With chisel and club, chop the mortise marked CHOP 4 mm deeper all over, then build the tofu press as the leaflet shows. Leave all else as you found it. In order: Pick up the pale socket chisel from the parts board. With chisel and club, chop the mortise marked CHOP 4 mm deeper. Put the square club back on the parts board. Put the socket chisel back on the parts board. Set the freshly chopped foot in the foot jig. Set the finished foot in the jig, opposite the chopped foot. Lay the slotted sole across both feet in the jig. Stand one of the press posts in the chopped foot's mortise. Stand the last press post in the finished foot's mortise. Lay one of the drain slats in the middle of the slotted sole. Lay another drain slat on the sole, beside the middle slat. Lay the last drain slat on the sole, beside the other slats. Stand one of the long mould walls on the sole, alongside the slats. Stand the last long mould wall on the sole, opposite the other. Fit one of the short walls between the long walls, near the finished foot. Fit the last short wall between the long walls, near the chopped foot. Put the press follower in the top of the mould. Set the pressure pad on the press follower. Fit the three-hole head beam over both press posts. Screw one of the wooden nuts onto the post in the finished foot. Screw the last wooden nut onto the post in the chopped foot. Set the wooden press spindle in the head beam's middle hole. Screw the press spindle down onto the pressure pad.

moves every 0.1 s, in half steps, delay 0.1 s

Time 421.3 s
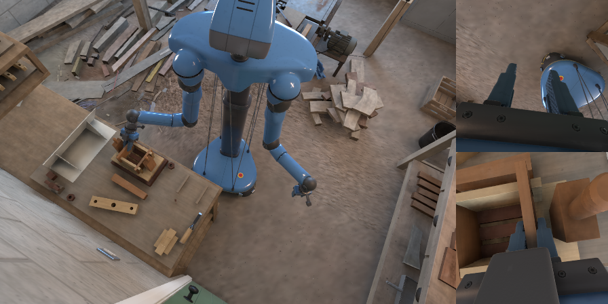C566 R368876410470581449413499550018e462847449 L629899348500600499400500500045e582847413

R500518500
R502514500500500498500
R502512500498500496500
R502508500
hold
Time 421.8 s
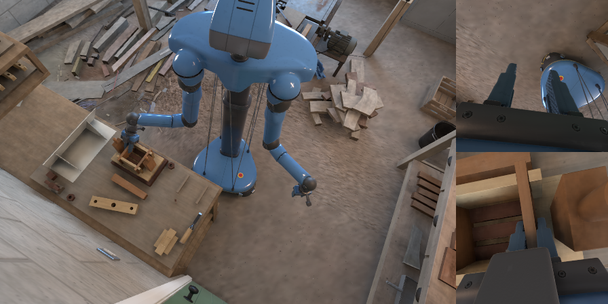C566 R367881410472582450413500550018e462847449 L629899348500600499400500500045e582847413

hold
R500502500500500500510
R500502500500500500506
hold
hold
R500498500
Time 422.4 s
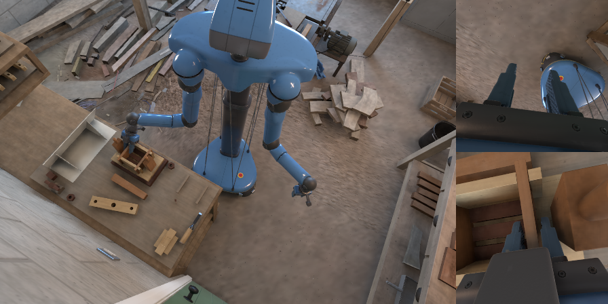C566 R368881410472582450413500550027e462847449 L629900348500600499400500500045e582847413

R500486500
R500470500
R500450500
R500434500
R500428500
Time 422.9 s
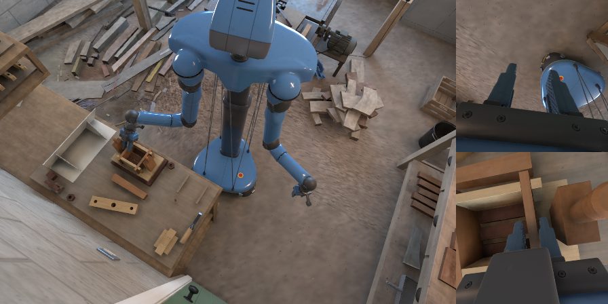C566 R368873410471582451413500550024e461847448 L629899348500600499400500500045e582847413

R500428500
R498428500
R500434500
R500460500
hold
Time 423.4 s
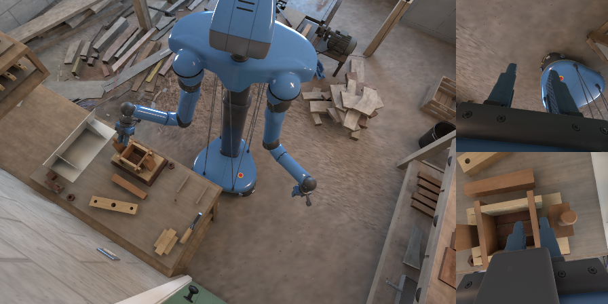C566 R368854410471582451413500550024e453846447 L629899348500600499400500500045e582847413

hold
hold
R486468510502500514500
R474434518502502528500
R462420516502506532500
R452420508502510532500
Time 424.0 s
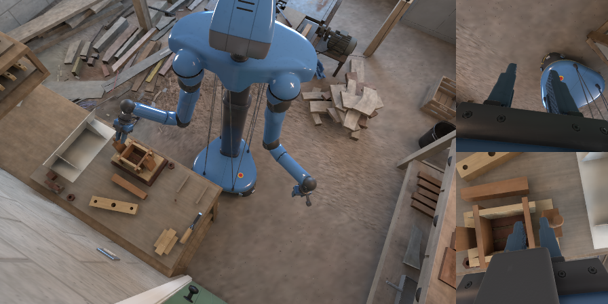C566 R365847412463579451414490550024e452846448 L629899348500600499400500500045e582847413

R442420490500510530500
R444428478500508524500
R466456482500504514500
R488484494500502506500
R500498500
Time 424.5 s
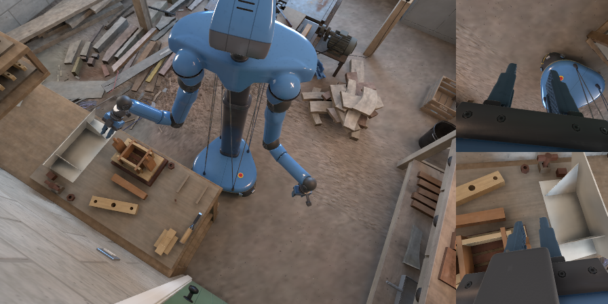C566 R352828410442568455422471556024e443844445 L629899347500600499400500500045e582847413

hold
hold
hold
B500498499
B501491496
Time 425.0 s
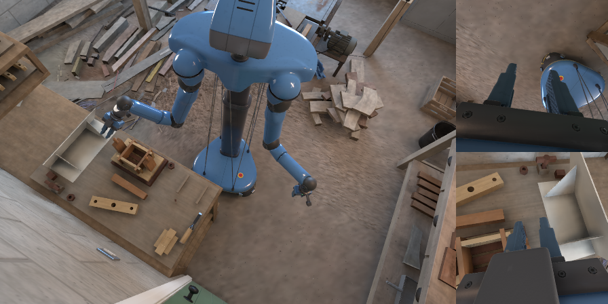C566 R352828410442568456423470556024e443844445 L629899348500600499400500500045e582847413

B503481491
B505471485
B506462481
B506454477
B507448474
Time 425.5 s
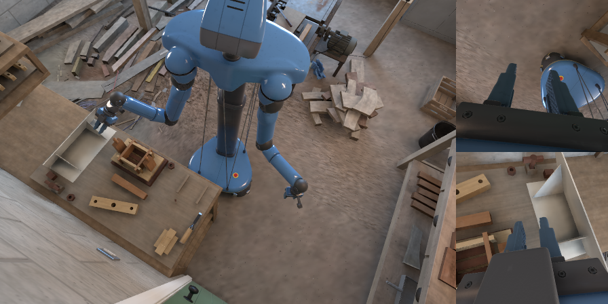C566 R336828420439568459426470560024e425844452 L609900344500600499400500505045e562847411

B508444472
B508441471
B508439470
B508440470
B508442470
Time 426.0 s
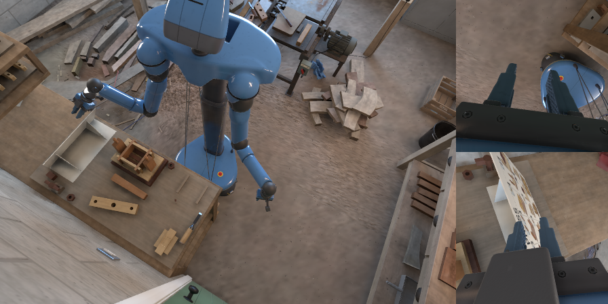C566 R304828443436568465432470567024e399844465 L569900340500600499401500515045e532847412

B507446472
B507452476
B506459479
B505467483
B504476488
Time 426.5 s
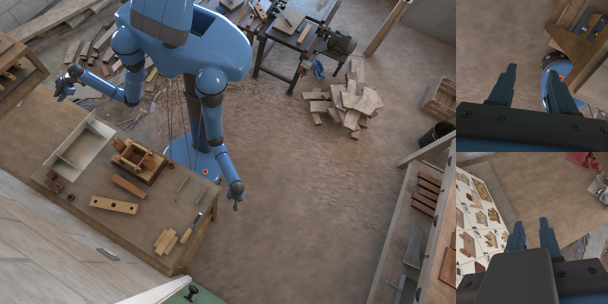C566 R275829470433568471439471574024e373844481 L528899341500600499403500525045e499847415

B502486493
hold
hold
L476504464494504502525 B500500500
L442506430488508504500
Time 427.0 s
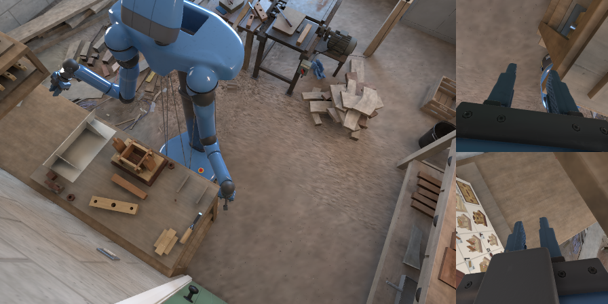C566 R269828476432568473441470575024e366844486 L518900341500600499404500528045e491847416

L423502421486508504500
L419498425486508504500
L418496427486510504500
L418498429488508506500
L418498431488508506500
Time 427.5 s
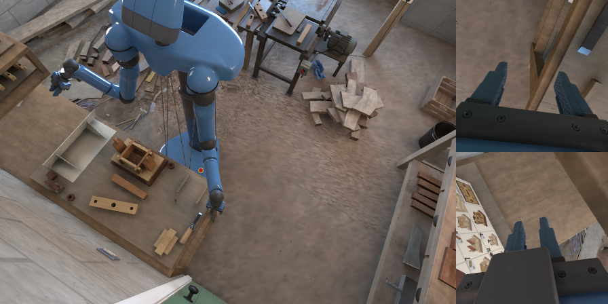C566 R268829476432568473441470575024e366844486 L499900322496599488406501535070e490845408

L416496431486508506500
L414494433486508506500
L412492435488508506500
L412492437488508506500
L410492441488508506500
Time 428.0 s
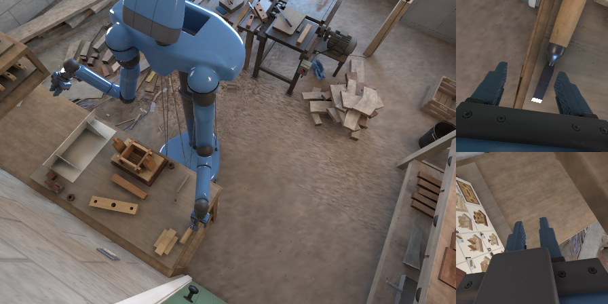C566 R269828476432568473441470575024e366844486 L476899303490597477409501542070e485842397

L410490443488508506500
L408486445490508506500
L406484451490508508500
L404484455490508508500
L404484461490508506500
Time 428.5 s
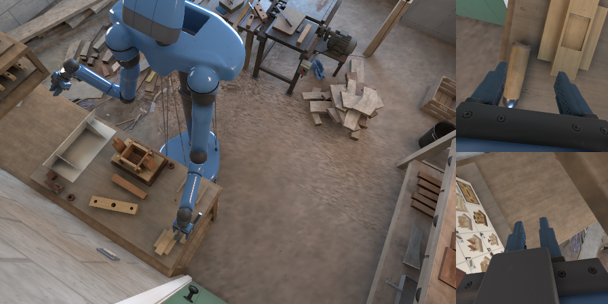C566 R269828476432568473441470575024e366844486 L451896288483593469412500548070e478836385

L412482469490506506500
L448488484494504504500
hold
hold
L502500500
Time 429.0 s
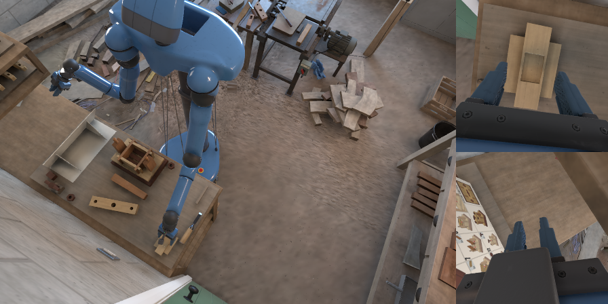C566 R269828476432568473441470575024e366844486 L434893281478591464415500552070e471831378

hold
L498504498
L492524490
L486546484
L490550488
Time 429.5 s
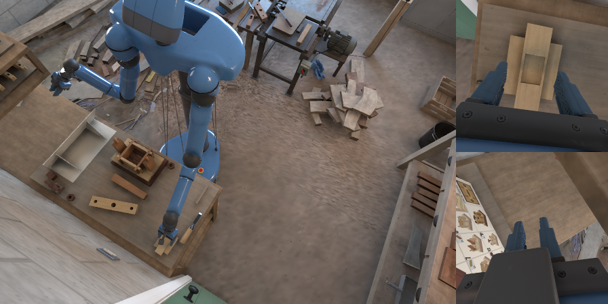C566 R269828476432568473441470575024e366844486 L433896280478591464415500552070e470829377

L496540494
L500522498
hold
L500498502
L500498502500500500460
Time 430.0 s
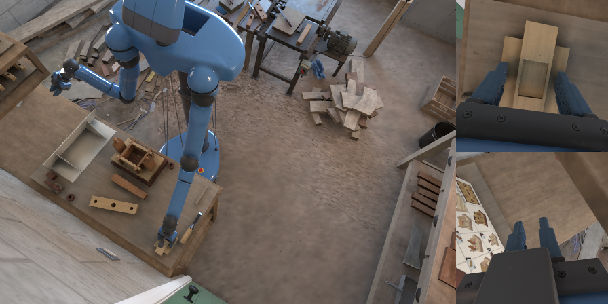C566 R269828476432568473441470575024e366844486 L432904279478591464415500552070e468825372

L500498500500500500460
L500500500500500500460
hold
L500500500500500500460
L500498500500500500460
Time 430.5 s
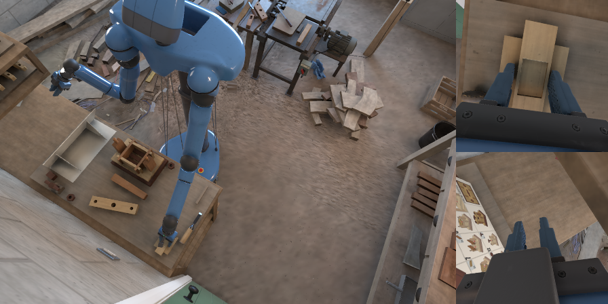C566 R269828476432568473441470575024e366844486 L432904279478591464415500552044e468825372

L500496500500500500490
L500488500500500500490
L500476500500500500490
L500462500
L502452500
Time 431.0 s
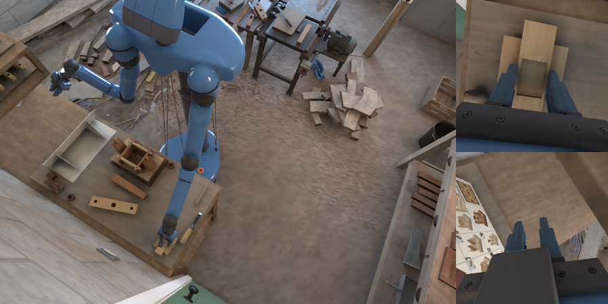C566 R269828476432568473441470575024e366844486 L432901279478591464415500552044e469827374

L502466502
hold
hold
hold
hold
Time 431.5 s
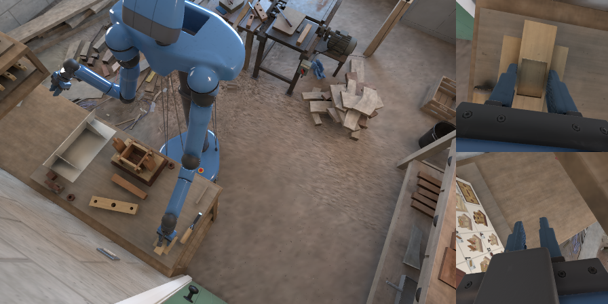C566 R269828476432568473441470575024e366844486 L432896279478591464415500552044e469828375

L500498500
hold
hold
L462476510498510502500
L426454519496520502500
L412446529494524502500
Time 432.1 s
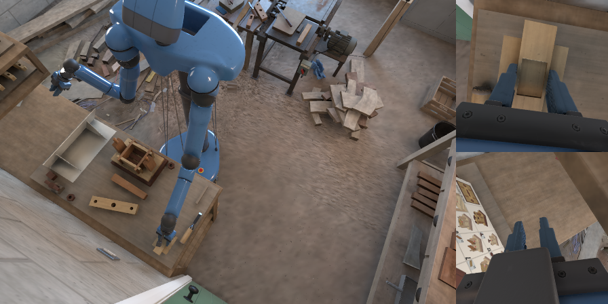C566 R269828476432568473441470575024e366844486 L429894279476590465416499555044e468828375

L414446535494526502500
L418448541496526502500
L420448543496526502500
L424452549496526502500
L426456555496526502500
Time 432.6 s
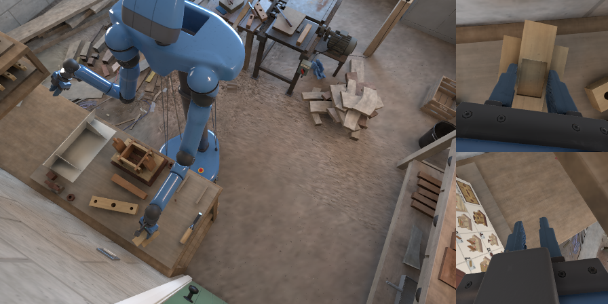C566 R269828476432568473441470575024e366844486 L406879289467588467432502573044e462829380

L428458564496528500500
L430460568496530500500
L434462572498528500500
L437464576498528500500
L443466582498530500500
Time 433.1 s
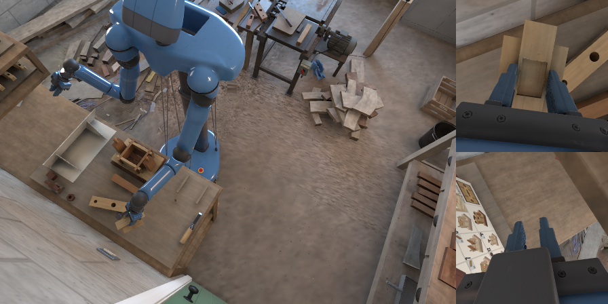C566 R269828476432568473441470575024e366844486 L386868307459587474453505588044e456831386

L447470586498530500500
L451472588498530500500
L455472592498532500500
L463476596498532500500
L469478598498532500500
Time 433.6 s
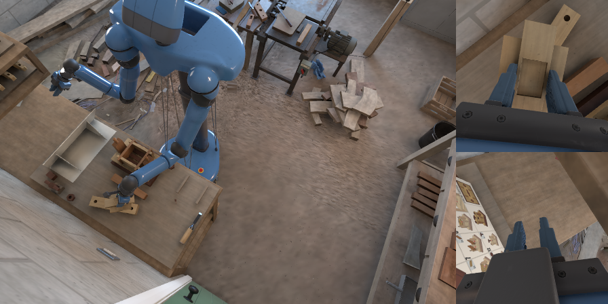C566 R269828476432568473441470575024e366844486 L372860330453587484481507598044e452834394

L475482600498532498500
L483488602500530498500
L493494604500530498500
L501500606502530498500
L509506604504530496500
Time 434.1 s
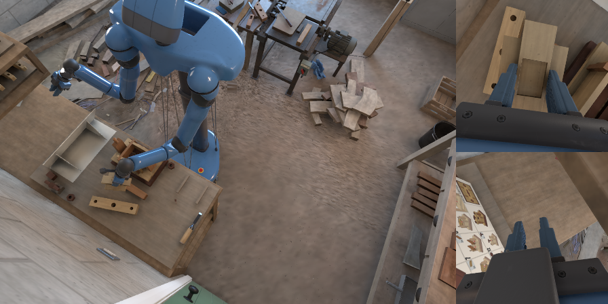C566 R269828476432568473441470575024e366844486 L366856361452588498513509599044e454838406

L517510602504528494500
L527516602504528494500
L535520600506526494500
L541520594506526494500
L543520588506524494500
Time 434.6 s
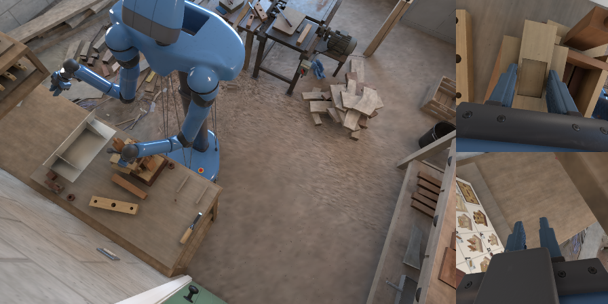C566 R269828476432568473441470575024e366844486 L371860386457590512536505593044e460842414

L536528566504518494500
L524532542504512496500
L512522520
hold
L500500500
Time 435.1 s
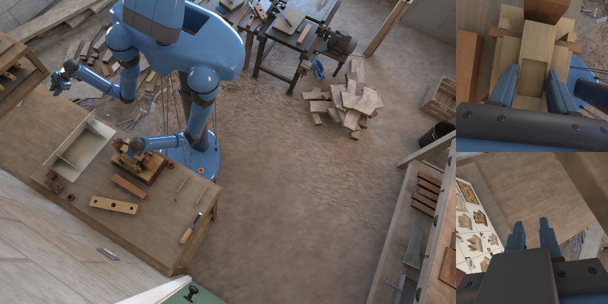C566 R269828476432568473441470575024e366844486 L379866402463590521550500587044e468845420

hold
hold
L502498500
L502498498
L502498498
hold
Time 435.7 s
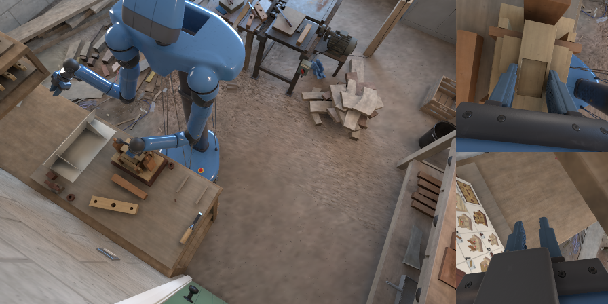C566 R269828476432568473441470575024e366844486 L379866402463591521549500587044e468845420

hold
hold
hold
L502498500
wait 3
L502502502500502498500
L502504502
L500508500500500500500
L500510500
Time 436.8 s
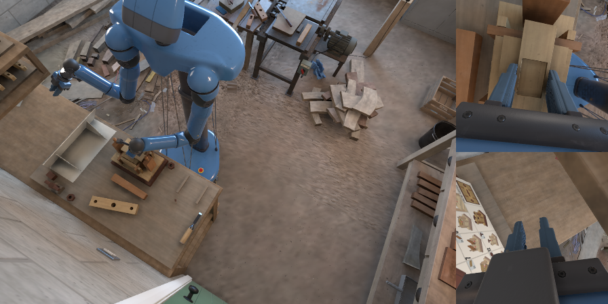C566 R269828476432568473441470575024e366844486 L380867402464591521550500586044e468845420

L502512500
L502514500
L500514500
L500512500
hold
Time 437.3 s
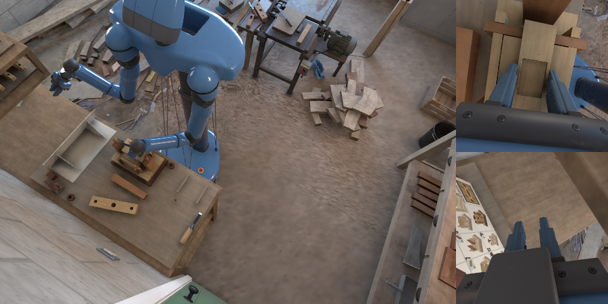C566 R269828476432568473441470575024e366844486 L380871402464591521550500587044e469846421

hold
hold
L500502500500500500516
hold
hold
hold
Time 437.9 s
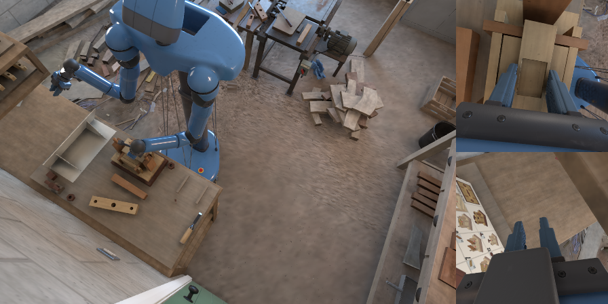C566 R269828476432568473441470575024e366844486 L380872402464591521550500587050e469846421

L500502500
hold
L500496500
L500488500
L500476500
L500468500
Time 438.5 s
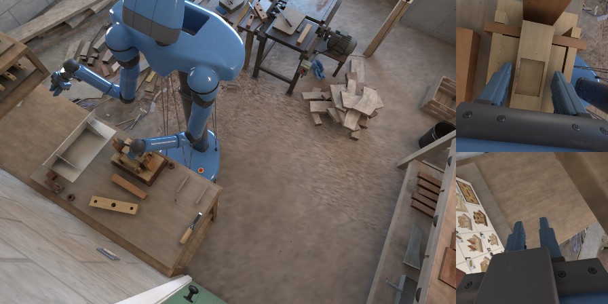C566 R269828476432568473441470575024e366844486 L380870402464591521550500587060e469846421

L500472500
hold
hold
hold
R512484464510490502540 L510468470496486506500
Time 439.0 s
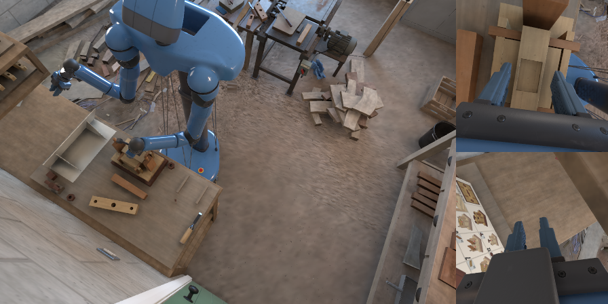C566 R269828476432568473441470575024e366844486 L380866402464591521550500587060e467845420

R526468428520478504540 L522436438492474512500
R535462414522476506540 L533426426492468516500
R535464412520476506540 L536428428492468516500
R527472408516478502540 L540430430492468514500
R515482408512480496532 L544430432492468514500
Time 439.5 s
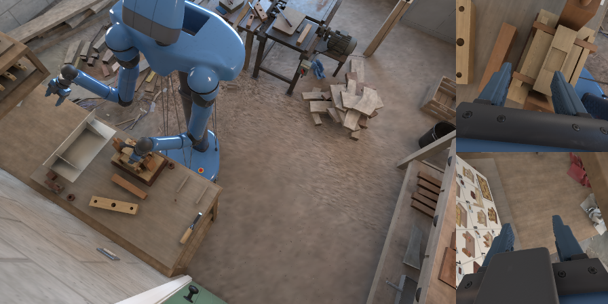C566 R276820456434570472430456556066e364843480 L387849386450586504526511596060e470846419

R497496408508484488500 L546434430490468514500
R481508408502490482500 L546438428490470514500
R471514408498494478500 L549442424490470514500
R467518410498498476500 L553446422490470514500
R467522412498500474500 L557452420490472512500
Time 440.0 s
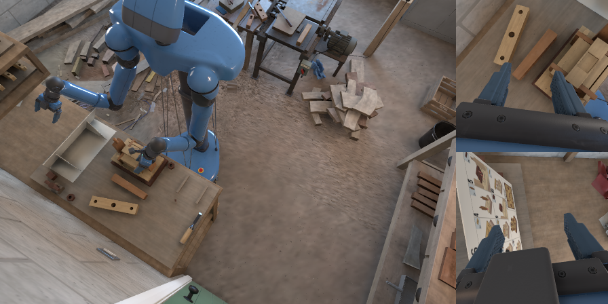C566 R272822429450581469418467547091e350835466 L402830364440577478492521597060e473846414

R469522414498504472500 L559454418490472512500
R471520414498506470500 L561458420490474510500
R475520412498506470500 L563460420488474508500
R483520412500508470500 L567462420488474508500
R489520414502510468500 L571466424488476508500
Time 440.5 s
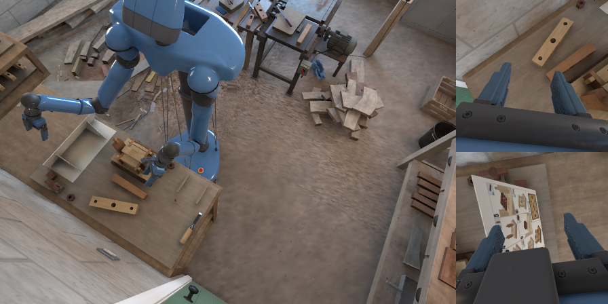C566 R265827407471591470414489550091e339825455 L417819344441569458469528591060e475845409

R497516416504512468500 L575468427488476506500
R505512420504514470500 L576470429488476504500
R515508426506514470500 L580474431488476502500
R520506432508514470500 L584476433488474500500
R528502436510514470500 L586480435488474498500
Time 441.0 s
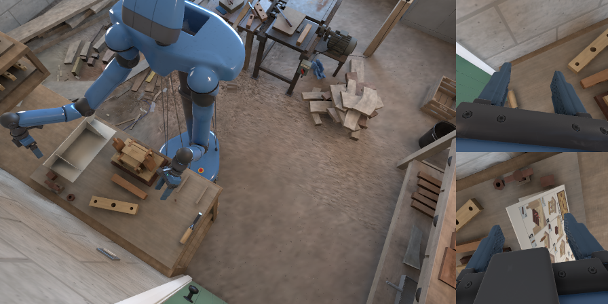C566 R266831384496597478421511560091e330807441 L439811324449561439448535578060e479843402

R536498440512514472500 L588486437488476496500
R546494446514514474500 L590490439488476494500
R548492454514512476500 L592494441490476492500
R532494474510508484500 L596500443492476490500
L596504447492476490500
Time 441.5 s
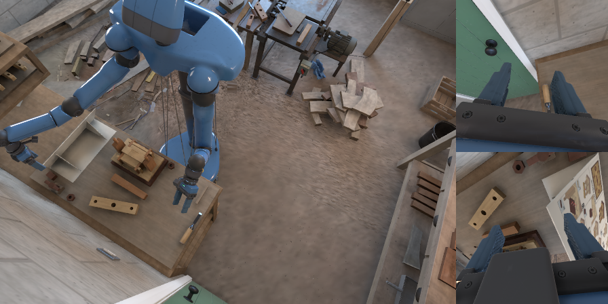C566 R277831370519598490434520572091e327784427 L466809305470556423434546559060e485842396

L596504451492476488500
R498498502 L590502459492478488500
L558502476496486492500
L520502492
L502500498500498498500
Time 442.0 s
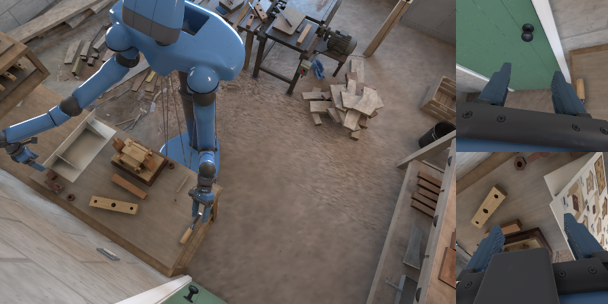C566 R277830370519598490434521572091e327784427 L484810296486554417430554547060e489841394

hold
hold
hold
L500500502
hold
L500500502
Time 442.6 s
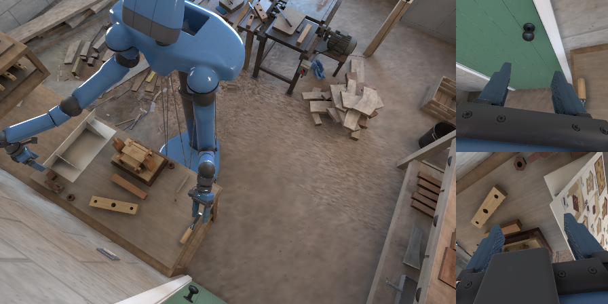C566 R277831370519598490434521572091e327784427 L484810296487554417430554546060e489841394

hold
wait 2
L500500500 B499496502
B497490505
B495483508
B493476511
